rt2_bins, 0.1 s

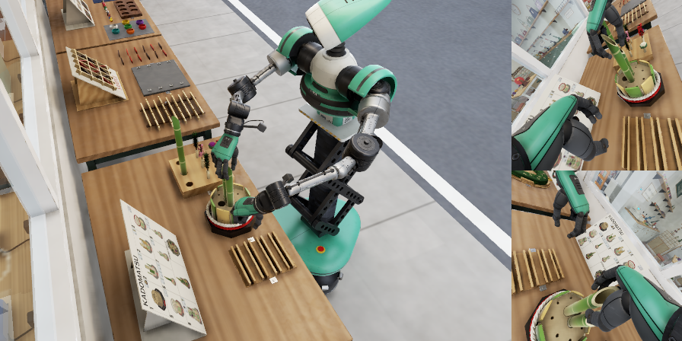R 567 81 265, 0 1 -100, 90 43 0, 36, tips 15 21 124, 24 72 126, 6 72 125, -10 41 66, -22 39 60. L 630 296 241, 2 -1 -100, -41 91 -2, 37, tips 15 -21 124, 24 -73 125, 7 -72 125, -10 -40 66, -21 -39 60. Base. Camera 1095 1007 1241, -42 -61 -67, -82 57 0

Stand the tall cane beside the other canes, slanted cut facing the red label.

0 128 128 132 128 128 128 155 128 127 128 128 129 128 128 129 128 128 128 128 128 128 128 128 128 128 128 128 128 157 128 128 128 128 128 128 128 128 128 128 128 128 128 128 128 128 128 128
